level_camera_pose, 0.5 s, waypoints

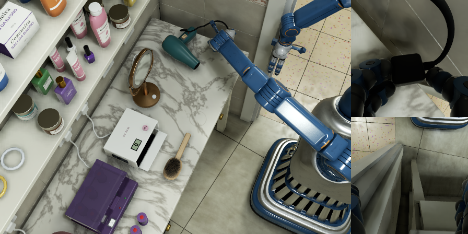R 392 1542 1003, 0 100 0, -43 0 -90, 115, tips 0 -72 116, 15 70 117, -15 70 117. L 150 1521 1086, 9 78 61, 84 -39 38, 37, tips 0 31 116, 15 -29 118, -15 -29 118. Camera 1577, -3 90 43, 100 3 0
R598886501500600500457500410115t500500500i500500500m500500500 L537880522509578561584461538037t500500500i500500500m500500500

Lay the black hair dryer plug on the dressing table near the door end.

R598885501500600500457500410115 L534879527489575565596491527022t500482492i501513496m501512496
